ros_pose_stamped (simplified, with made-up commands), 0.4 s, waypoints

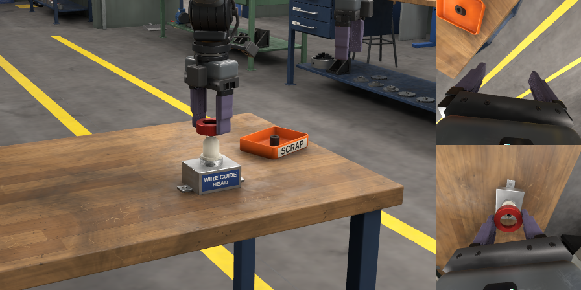R 329 -337 123, 0 0 -100, 95 -32 0, 55. L 453 98 202, 0 0 -100, 0 100 0, 94. Base. Camera 922 -1458 491, -44 85 -31, 89 46 0
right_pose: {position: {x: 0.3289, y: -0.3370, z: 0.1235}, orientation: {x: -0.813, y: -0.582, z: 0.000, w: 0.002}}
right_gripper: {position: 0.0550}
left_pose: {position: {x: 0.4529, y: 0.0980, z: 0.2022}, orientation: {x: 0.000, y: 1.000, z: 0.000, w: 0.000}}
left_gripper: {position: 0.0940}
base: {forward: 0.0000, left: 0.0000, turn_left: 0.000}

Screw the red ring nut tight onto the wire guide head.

right_pose: {position: {x: 0.3292, y: -0.3373, z: 0.1183}, orientation: {x: -0.814, y: -0.581, z: 0.000, w: 0.001}}
right_gripper: {position: 0.0451}
left_pose: {position: {x: 0.4528, y: 0.0978, z: 0.2022}, orientation: {x: 0.000, y: 1.000, z: 0.000, w: 0.000}}
base: {forward: -0.0001, left: 0.0001, turn_left: 0.000}
